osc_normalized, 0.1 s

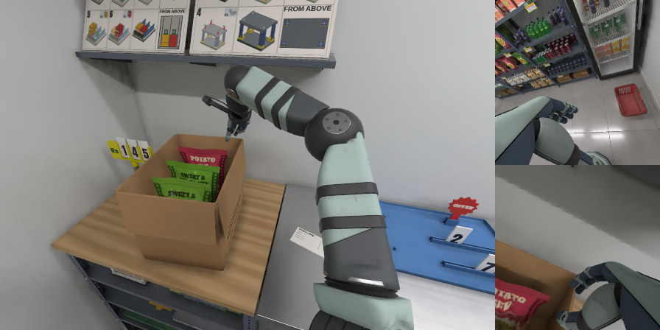R 595 -504 1274, 39 12 -91, 34 -94 2, 36, tips 12 15 105, 20 63 105, 6 64 105, -9 34 55. L 199 473 1460, 36 5 -93, 83 -47 30, 81, tips 13 10 103, 18 -89 104, 3 -89 105, -11 -90 102. Base. Head -47 33. Camera 113 -68 1575, 57 -61 -54, -73 -68 0

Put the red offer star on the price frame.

[-0.001, 0.003, 0.001, 0.000, 0.000, 0.000, 0.10, 0.000, 0.000, 0.000, 0.000, 0.000, 0.000, 0.000, 0.000, 0.000, 0.000, 0.000, 0.000, 0.000, 0.003, -0.001, 0.000, 0.000, 0.000, -1.00, 0.000, 0.000, 0.000, 0.000, 0.000, 0.000, 0.000, 0.000, 0.000, 0.000, 0.000, 0.000, -0.145, -0.049, -0.017, 0.000, 0.000]
